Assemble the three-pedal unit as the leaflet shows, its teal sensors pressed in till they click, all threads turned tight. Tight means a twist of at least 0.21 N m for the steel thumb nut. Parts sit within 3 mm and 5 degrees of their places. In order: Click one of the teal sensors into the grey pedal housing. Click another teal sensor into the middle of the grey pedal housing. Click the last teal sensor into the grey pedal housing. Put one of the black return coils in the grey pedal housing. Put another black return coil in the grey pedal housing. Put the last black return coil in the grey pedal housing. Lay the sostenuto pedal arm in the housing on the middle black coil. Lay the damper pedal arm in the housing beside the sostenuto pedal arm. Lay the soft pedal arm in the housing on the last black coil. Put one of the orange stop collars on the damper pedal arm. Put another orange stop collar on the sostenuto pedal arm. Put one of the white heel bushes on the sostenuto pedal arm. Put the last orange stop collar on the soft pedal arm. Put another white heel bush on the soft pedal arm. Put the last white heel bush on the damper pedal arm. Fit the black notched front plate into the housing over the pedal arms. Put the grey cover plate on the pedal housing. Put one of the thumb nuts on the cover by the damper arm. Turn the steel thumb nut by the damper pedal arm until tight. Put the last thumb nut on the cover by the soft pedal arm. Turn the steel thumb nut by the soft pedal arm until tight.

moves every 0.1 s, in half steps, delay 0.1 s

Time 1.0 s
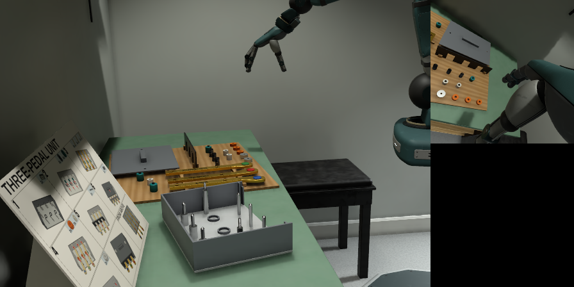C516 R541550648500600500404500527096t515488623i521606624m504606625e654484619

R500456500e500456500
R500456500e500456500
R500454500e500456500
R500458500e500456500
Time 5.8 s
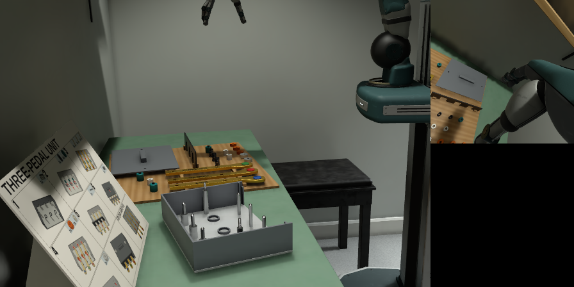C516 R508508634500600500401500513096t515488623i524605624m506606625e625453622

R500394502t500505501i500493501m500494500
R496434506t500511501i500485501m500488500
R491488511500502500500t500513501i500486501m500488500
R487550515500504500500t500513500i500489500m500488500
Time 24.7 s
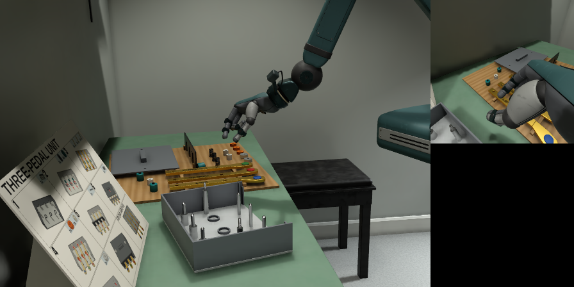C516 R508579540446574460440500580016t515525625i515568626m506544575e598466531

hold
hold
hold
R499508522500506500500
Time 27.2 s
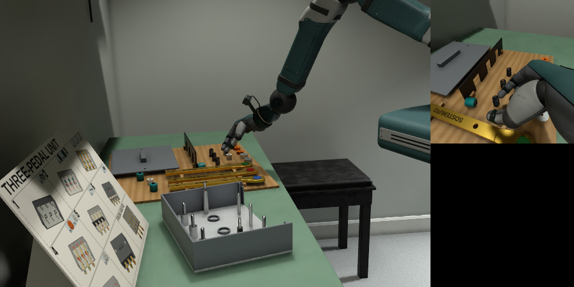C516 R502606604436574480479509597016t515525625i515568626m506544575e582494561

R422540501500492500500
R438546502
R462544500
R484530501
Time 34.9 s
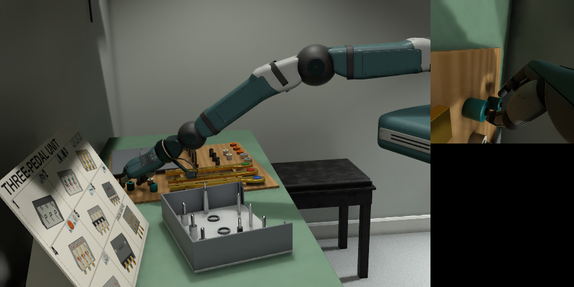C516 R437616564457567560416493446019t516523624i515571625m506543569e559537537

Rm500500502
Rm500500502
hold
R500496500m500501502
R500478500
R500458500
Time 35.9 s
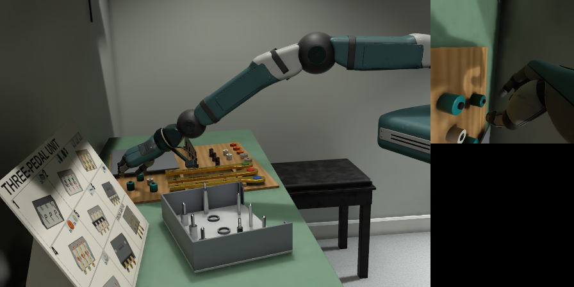C516 R437607564456567560416493446019t516523624i515571625m506543574e560529536

hold
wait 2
Rt499497501i500505501m500500504
Rt499486502i501516502m499501519
Rt500474501i503526501m497528544
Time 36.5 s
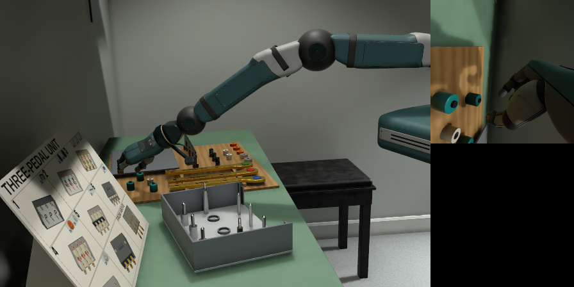C516 R437606564456567560416493446022t515521625i515574626m506543577e560528536

Rt500470498i507527498m498551545
Rt501478497i506519497m501559529
Ri505510497m502534508
Rt500495499m502519500
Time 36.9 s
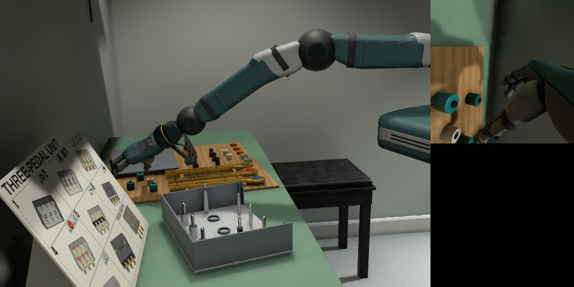C516 R437606564456567560416493446094t515491624i522604625m505595626e560528536

Rm501507499
hold
R504496500t500506502i501492502m500494500
R522488497t500513501i500483501m500488500
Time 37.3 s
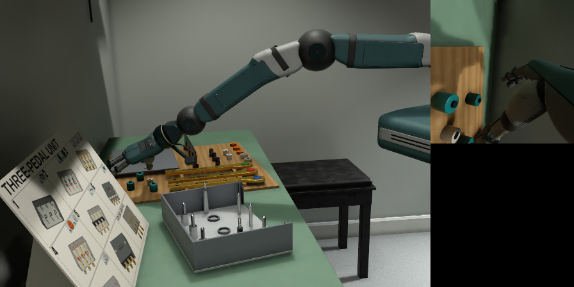C516 R437606564456567560416493446096t515488623i523606624m506606625e560528536

R540478491t500515501m500488500
R550474491t500511500i500489500m500488500
R546478491t500510500i500488500m500488500
R528488496t500512500i500487500m500488500
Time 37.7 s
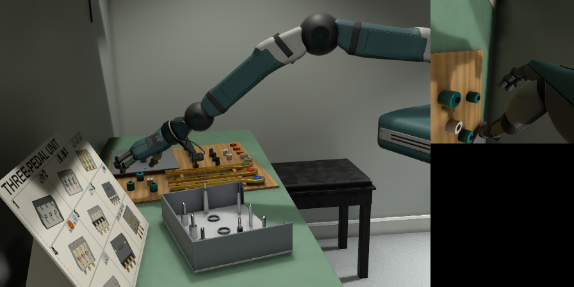C516 R444603562456567560416493446073t515503625i523589625m506592625e562517536

Rt500512500i500488500m500488500
Rt500510500i500495500m500488500
Rt500510500i500495500m500495500
Rt500502500m500495500
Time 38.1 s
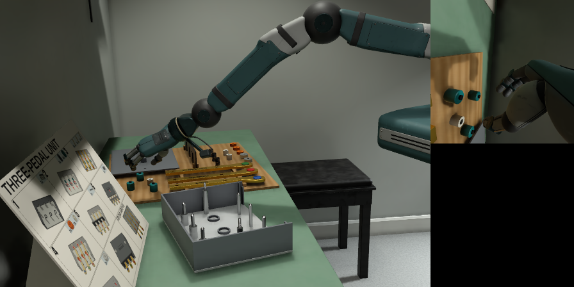C516 R447601561456567560416493446046t515515625i523575625m506577625e563513536

Rt500503500m500497500 B502500501
Rm500499500 B512500504
Rt500506499i500497500m500498499 B527500509
Rt500501500i501500500m500499500 B543500514
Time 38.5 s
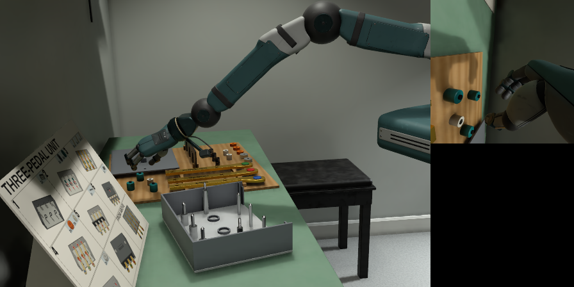C516 R446601562456567560416493446037t515520625i523572625m506572625e562513537

Rt500505499i500498500m500496500 B552501516
Rt500499500i500501500m500500501 B554501517
B548501515
Rm500501500 B535500510
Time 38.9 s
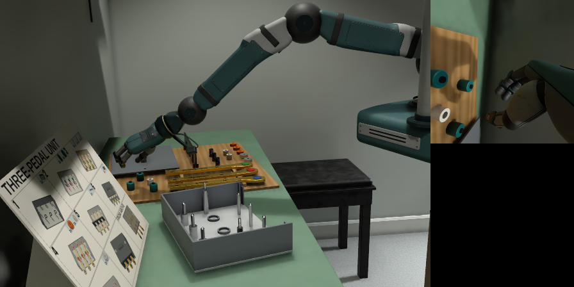C516 R436601570453567557419493442031t515524624i524570625m506570625e553513550

Rt500499500 B518500506
hold
hold
hold
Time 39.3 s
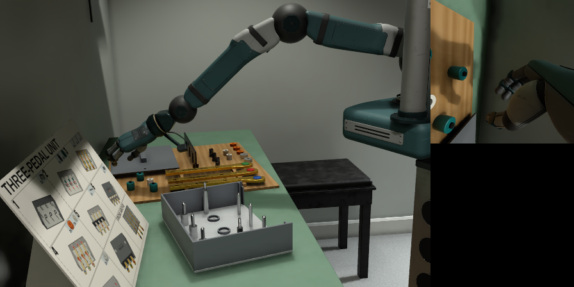C516 R431601574452567556420493440034t515522624i524571625m506571625e548513557

hold
hold
hold
R502498500494504494500
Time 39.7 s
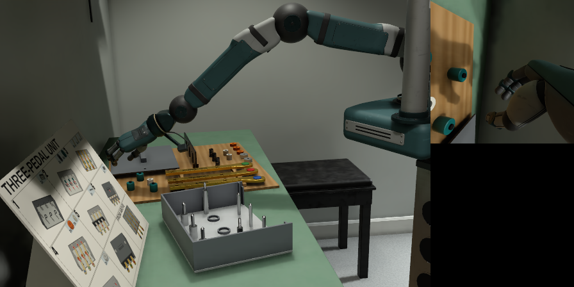C516 R431601574452567556420493440034t515522624i524571625m506571625e548513557

R504498498485508489500
R506496496479512483500
R510496493475516482500
R510496493473520480500
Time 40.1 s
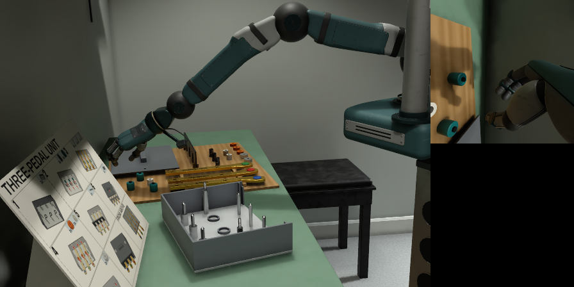C516 R432601574460575553417494445034t515522624i524571625m506571625e548512557

R508496495471522482500
R508498495471524484500
R508498495473524486500
R508498495473526486500
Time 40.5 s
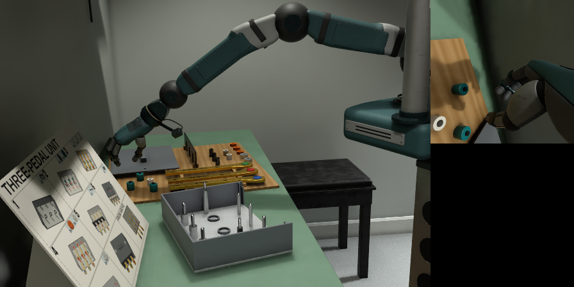C516 R434601572477588541409495459034t515522624i524571625m506571625e548512557

R508498495473528488500
R508498495473530490500
R508498497473530492500
R506498498476530496500
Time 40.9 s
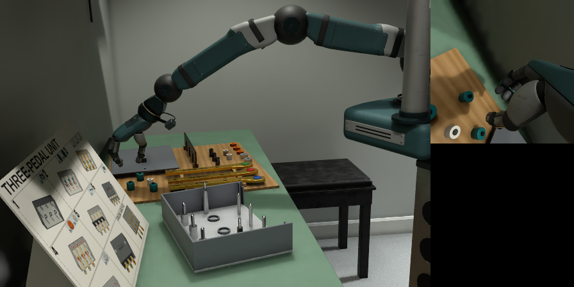C516 R436601571492596526402498478034t515522624i524571625m506571625e548514558

R508500497476530496500
R508500497476530498500
R508498499478528499500
R506498500482524499500
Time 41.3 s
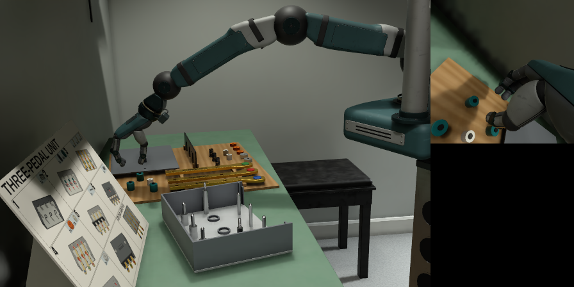C516 R438601569499600510400499500034t515522624i524571625m506571625e548514558

R504500500488516499500
R502500500494508500500
hold
hold
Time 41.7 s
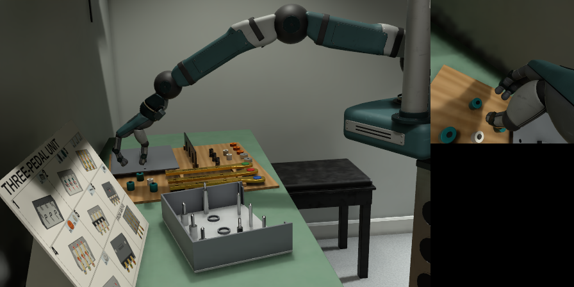C516 R439601569500600500401500513034t515522624i524571625m506571625e548513559

hold
R495516492
R491534485500498500500
R487550481500496500500
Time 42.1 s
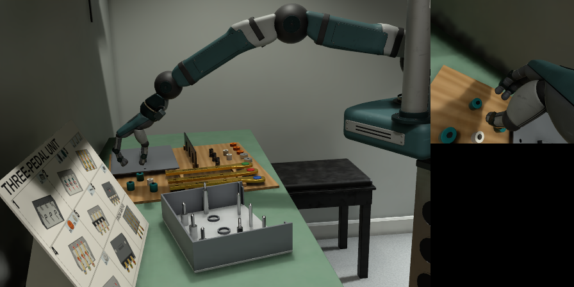C516 R439602568500600500401500513034t515522624i524571625m506571625e548514558

R489552483
R493550488500498500500
R498540494
R500524498
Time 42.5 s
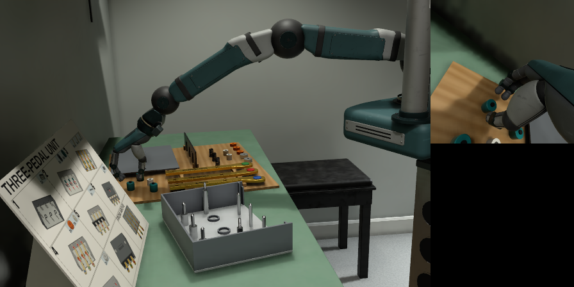C516 R436612565500600500401500511034t515522624i524571625m506571625e545523557

hold
hold
Rt500505500i500495500m500495500
hold
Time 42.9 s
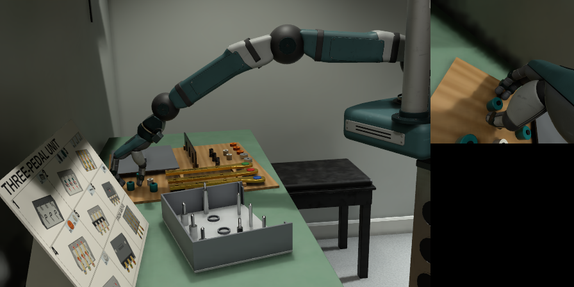C516 R436615565500600500401500511034t515522624i524571625m506571625e545526557

Ri500495500m500495500
Rt500504500i500495500m500495500
Ri500495500m500495500
Rt500504500i500495500m500495500
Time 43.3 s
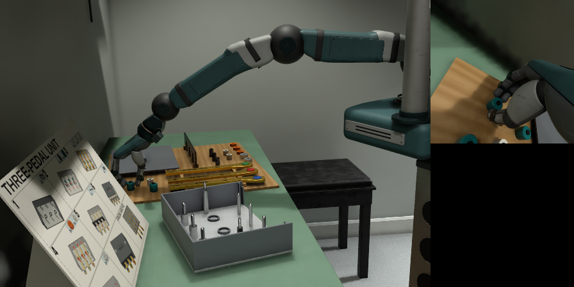C516 R436615565500600500401500511022t515528624i524565625m506564625e545526557

Rt500504500i500495500m500495500
Rt500501500i500495500m500495500
Rt500505499i500497499m500497499
Rt501517495i499493497m500493496
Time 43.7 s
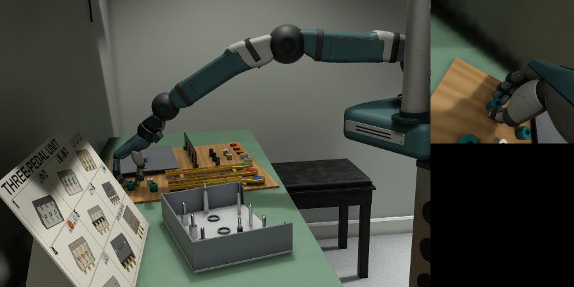C516 R436615565500600500401500511016t515528625i524560626m506559626e545526557

Rt503529489i498489495m499489493
Rt503531487i497486494m499487493
Ri497485494m499486493
hold
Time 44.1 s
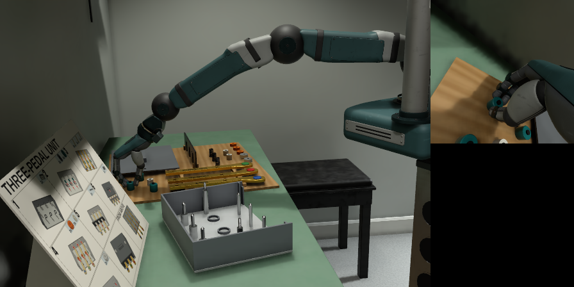C516 R436615565500600500401500511013t515532624i524560625m505559625e545526557

Rt504528488i497484494
hold
hold
R500474500
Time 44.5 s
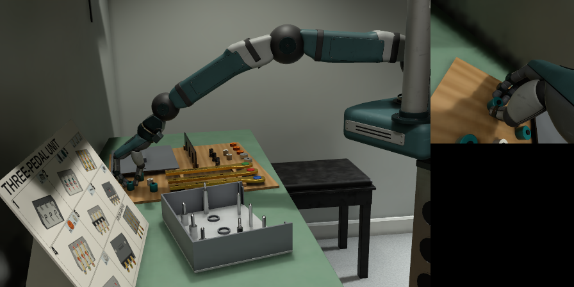C516 R436615565500600500401500511012t515532624i524560625m505559625e545526557

R502448498
R515426483500498500500
R530424462500494500500
R546438439500492500500
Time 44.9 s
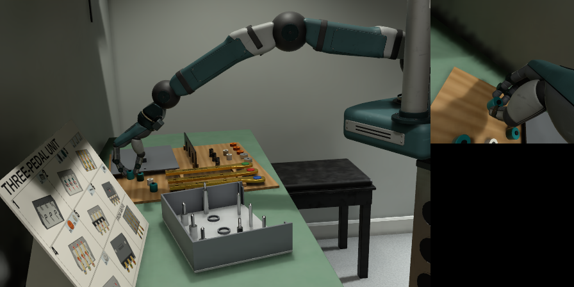C516 R438605563500600500400500510012t515532624i524560625m505559625e547518556

R561460424500488498500
R568478413500486498500
R568488411500486498500
R568496409500486498500
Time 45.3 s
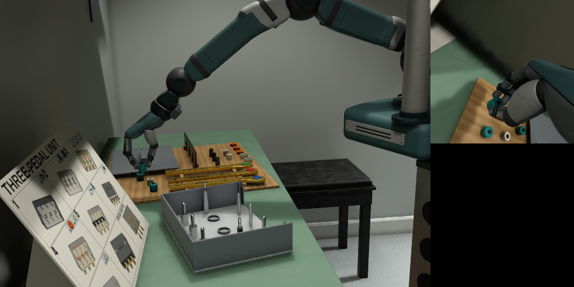C516 R450597547499600500400499501012t515532624i524560625m505559625e553499550

R570500409500486498500
R570500407500484498500
R570498407500484498500
R568498407500484500500
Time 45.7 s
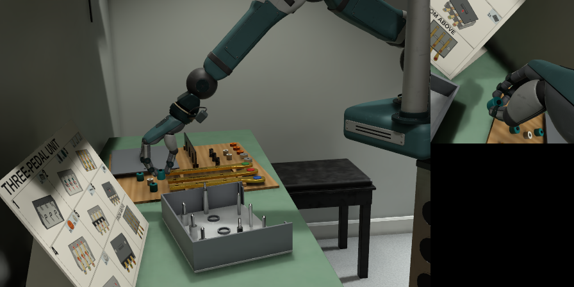C516 R466597527500600500401500489012t515533624i524560625m505559625e561487541

R568498407500484500500
R570498409500482498500
R570498407500482498500
R570498407500482498500
